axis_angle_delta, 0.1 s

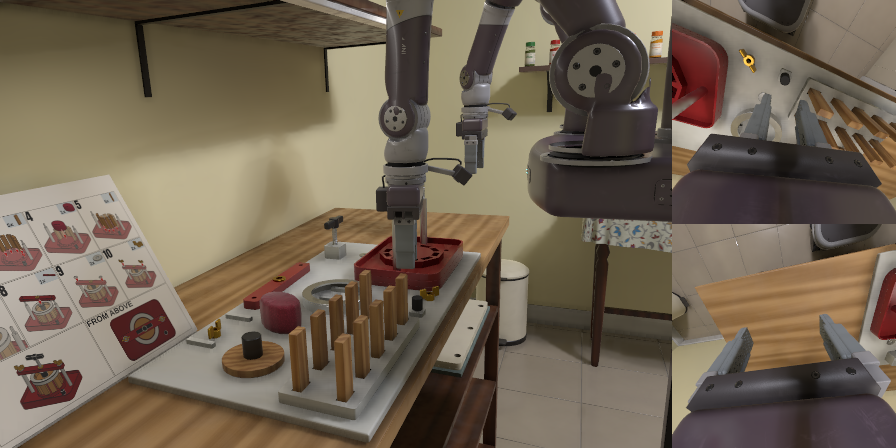R 322 -433 1029, 0 0 -100, 0 100 0, 94. L 324 160 964, 0 0 -100, -21 98 0, 36. Base. Camera 80 936 1222, 42 -88 -24, -91 -42 -5

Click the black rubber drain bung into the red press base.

right position: 0.1 0.0 0.0
left position: -1.1 -0.4 -3.5; rotation: -0.03 -0.02 1.00 4.4
base: 0.0 0.0 0.0
